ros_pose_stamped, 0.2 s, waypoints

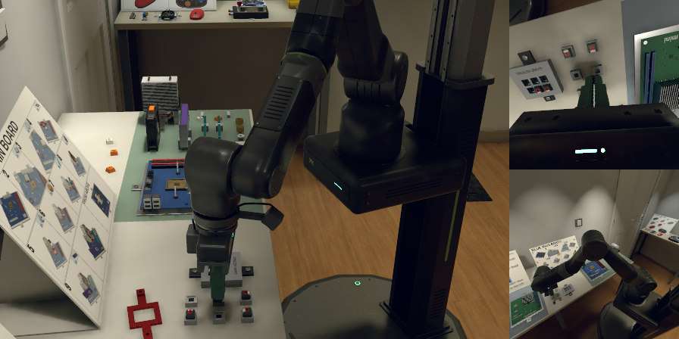R 564 356 58, 0 0 -100, 45 89 0, 3. Base. Camera 829 1122 705, -35 -81 -47, -92 39 0
pose: {position: {x: 0.5645, y: 0.3556, z: 0.0583}, orientation: {x: 0.232, y: 0.973, z: -0.001, w: 0.002}}
gripper: {position: 0.0027}
base: {forward: 0.0000, left: 0.0000, turn_left: 0.000}

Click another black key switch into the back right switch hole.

pose: {position: {x: 0.5571, y: 0.3294, z: 0.0713}, orientation: {x: 0.385, y: 0.923, z: -0.002, w: 0.002}}
gripper: {position: 0.0000}
base: {forward: 0.0000, left: -0.0001, turn_left: 0.000}
